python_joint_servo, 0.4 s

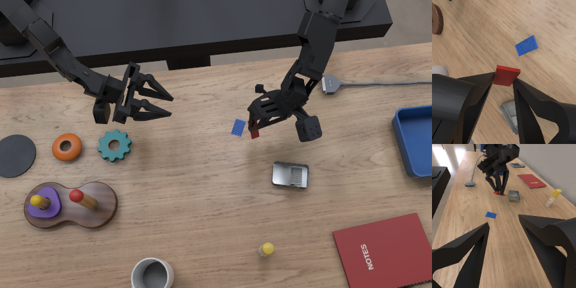R joints 40 19 101 84 29 58, 430 -36 175, 26 84 -48, 94 -11 32, 44. L joints 29 21 97 29 40 35, 473 165 97, 20 -46 -86, -36 78 -50, 27. Camera 788 55 894, -34 1 -94, 11 99 -3
right.servo_j([0.693, 0.330, 1.769, 1.470, 0.502, 1.007])
right.gripper.move(0.044)
left.servo_j([0.513, 0.374, 1.700, 0.500, 0.699, 0.613])
left.gripper.move(0.027)

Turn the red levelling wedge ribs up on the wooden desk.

right.servo_j([0.718, 0.591, 1.442, 1.399, 0.517, 1.015])
left.servo_j([0.481, 0.379, 1.703, 0.931, 0.750, 0.752])
left.gripper.move(0.017)
